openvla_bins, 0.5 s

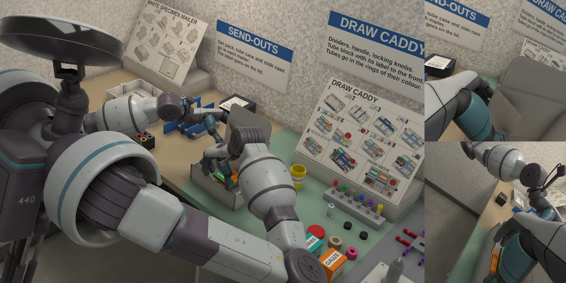R 18 122 1642, 2 78 63, -63 -48 61, 78, tips 19 9 153, 29 107 154, 5 106 154. L 66 -10 1766, 63 78 -2, -57 44 -69, 69, tips 22 -14 154, 30 -103 154, 6 -103 154. Base. Camera 1963, 7 -83 -56

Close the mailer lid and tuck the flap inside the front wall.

128 128 128 128 128 128 162 128 128 128 128 128 128 128 128 128 98 112 145 125 164 152 150 127 130 128 128 128 128 128 128 128 128 128 128
